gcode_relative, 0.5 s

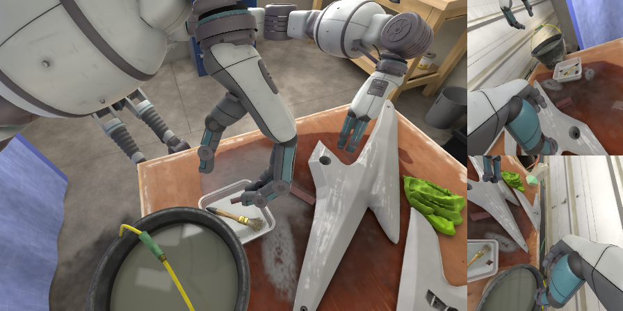R 852 -153 390, -11 -54 -83, 92 25 -29, 53, tips 22 21 153, 30 94 154, 6 95 154. L 905 257 183, 1 -2 -100, -18 98 -2, 74, tips 21 -10 153, 30 -105 154, 6 -105 155. Camera 993 -276 668, -46 43 -78, 73 68 -6

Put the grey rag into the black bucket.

T1 G91 G1 X0.7 Y3.8 Z6.8 A0.0 B0.0 C0.0 S52.8
T2 G91 G1 X0.0 Y0.3 Z0.0 A0.0 B0.0 C0.0 S74.5
